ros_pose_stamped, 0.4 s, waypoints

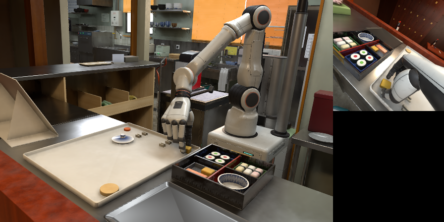R 438 -57 963, -5 17 -98, 96 27 0, 21, tips 21 37 177, 22 96 179, 8 62 105, -14 57 94, -31 56 84. Base. Camera 1295 524 1407, -75 -60 -28, -64 77 5
pose: {position: {x: 0.4380, y: -0.0568, z: 0.9625}, orientation: {x: -0.602, y: -0.793, z: -0.053, w: 0.074}}
gripper: {position: 0.0207}
thumb: {thumb_x: 0.0212, thumb_y: 0.0367, thumb_z: 0.1769}
index: {index_x: 0.0225, index_y: 0.0958, index_z: 0.1786}
middle: {middle_x: 0.0081, middle_y: 0.0615, middle_z: 0.1053}
ring: {ring_x: -0.0138, ring_y: 0.0571, ring_z: 0.0938}
little: {little_x: -0.0306, little_y: 0.0557, little_z: 0.0844}
base: {forward: 0.0000, left: 0.0000, turn_left: 0.000}

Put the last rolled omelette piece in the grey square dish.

pose: {position: {x: 0.4379, y: -0.0569, z: 0.9627}, orientation: {x: -0.602, y: -0.793, z: -0.053, w: 0.073}}
gripper: {position: 0.0000}
thumb: {thumb_x: 0.0222, thumb_y: 0.0466, thumb_z: 0.1760}
index: {index_x: 0.0236, index_y: 0.0861, index_z: 0.1769}
middle: {middle_x: 0.0081, middle_y: 0.0615, middle_z: 0.1023}
ring: {ring_x: -0.0138, ring_y: 0.0571, ring_z: 0.0908}
little: {little_x: -0.0296, little_y: 0.0558, little_z: 0.0824}
